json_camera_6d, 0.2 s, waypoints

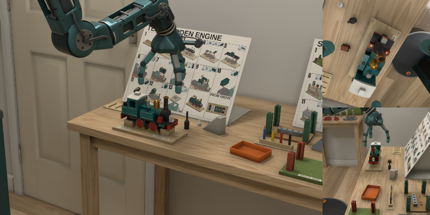R 17 -78 1600, -2 94 33, -59 26 -76, 136, tips 0 -74 152, 67 39 153, -66 38 153. Base. Camera 1433, 2 -94 -33
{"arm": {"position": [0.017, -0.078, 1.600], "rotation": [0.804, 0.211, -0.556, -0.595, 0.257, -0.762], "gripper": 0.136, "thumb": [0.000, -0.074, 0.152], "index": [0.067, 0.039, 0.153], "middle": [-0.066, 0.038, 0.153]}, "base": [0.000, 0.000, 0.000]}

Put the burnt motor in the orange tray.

{"arm": {"position": [0.028, -0.076, 1.637], "rotation": [0.822, 0.203, -0.532, -0.569, 0.264, -0.779], "gripper": 0.120, "thumb": [0.000, -0.067, 0.153], "index": [0.058, 0.034, 0.153], "middle": [-0.057, 0.032, 0.153]}, "base": [0.000, 0.000, 0.000]}
